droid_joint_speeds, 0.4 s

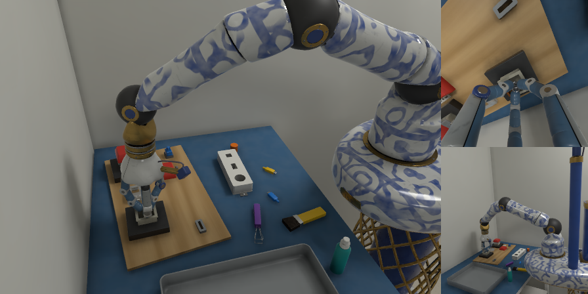R joints 3 60 -25 71 29 52 -55, 626 -168 60, 5 1 -100, 93 36 5, 9, tips 0 -10 146, 13 7 147, -11 8 146. Torso joints 592. Base. Camera 727 391 601, -38 -73 -57, -89 45 1

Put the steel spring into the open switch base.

[0.00, 0.00, 0.00, 0.00, 0.00, 0.00, 0.00, 0.88, 0.000, -0.009, 0.000, 0.010, 0.009, -0.001, -0.012, 0.005, 0.001, 0.000, 0.000, 0.000, 0.000]
